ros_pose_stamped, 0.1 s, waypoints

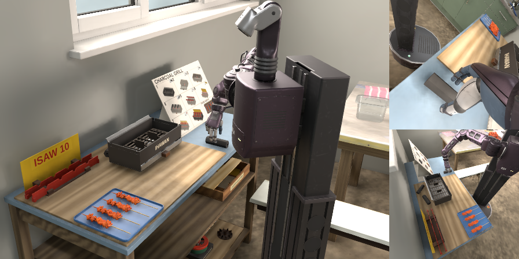R 24 -556 44, -14 -17 -97, 63 75 -22, 53, tips 13 6 105, 20 71 106, 6 71 106, -9 33 56, -18 33 50. Base. Camera 489 1067 844, -20 -89 -41, -98 21 2
pose: {position: {x: 0.0236, y: -0.5555, z: 0.0437}, orientation: {x: -0.339, y: -0.934, z: 0.106, w: 0.036}}
gripper: {position: 0.0527}
thumb: {thumb_x: 0.0127, thumb_y: 0.0056, thumb_z: 0.1050}
index: {index_x: 0.0198, index_y: 0.0713, index_z: 0.1055}
middle: {middle_x: 0.0056, middle_y: 0.0705, middle_z: 0.1056}
ring: {ring_x: -0.0086, ring_y: 0.0333, ring_z: 0.0557}
little: {little_x: -0.0179, little_y: 0.0325, little_z: 0.0504}
base: {forward: 0.0000, left: 0.0000, turn_left: 0.000}

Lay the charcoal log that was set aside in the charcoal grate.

pose: {position: {x: 0.0236, y: -0.5556, z: 0.0270}, orientation: {x: -0.339, y: -0.934, z: 0.106, w: 0.036}}
gripper: {position: 0.0500}
thumb: {thumb_x: 0.0127, thumb_y: 0.0066, thumb_z: 0.1050}
index: {index_x: 0.0198, index_y: 0.0703, index_z: 0.1055}
middle: {middle_x: 0.0056, middle_y: 0.0695, middle_z: 0.1056}
ring: {ring_x: -0.0087, ring_y: 0.0343, ring_z: 0.0557}
little: {little_x: -0.0179, little_y: 0.0325, little_z: 0.0494}
base: {forward: 0.0005, left: 0.0001, turn_left: 0.001}
